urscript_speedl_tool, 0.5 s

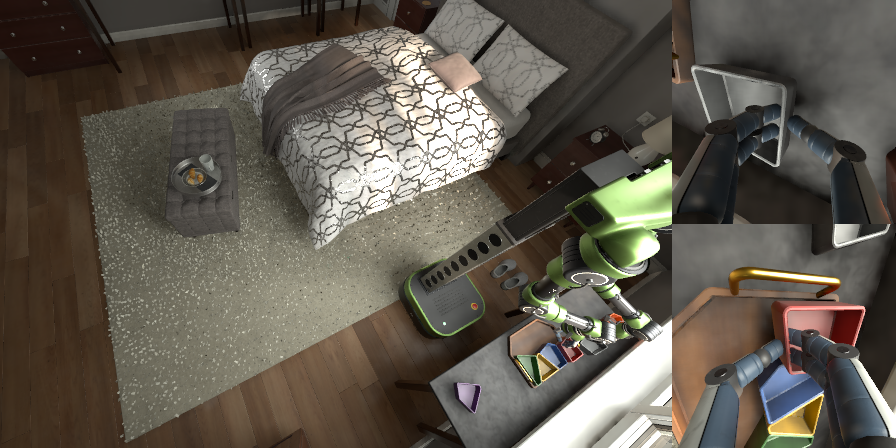R 1241 1367 153, 22 93 -29, 55 -37 -75, 0, tips 0 -8 144, 12 7 146, -12 7 146. L 1466 1396 174, -27 94 -20, 76 34 56, 6, tips 0 12 145, 12 -10 146, -12 -11 146. Base. Camera 2152, 8 87 48, 100 -9 0

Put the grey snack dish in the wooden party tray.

speedl(in_tool([0.000, -0.014, 0.037, 0.00, 0.00, 0.00]), a=5) # right
rq_move(255) # right
set_thumb([0.000, -0.026, 0.019]) # right
set_index([0.000, 0.024, 0.017]) # right
set_middle([0.000, 0.024, 0.017]) # right
speedl(in_tool([-0.001, 0.000, -0.001, 0.00, 0.00, 0.00]), a=5) # left
rq_move(254) # left
set_thumb([0.000, -0.023, -0.011]) # left
set_index([0.000, 0.018, -0.008]) # left
set_middle([0.000, 0.018, -0.007]) # left
set_base([0.000, 0.000, 0.000])
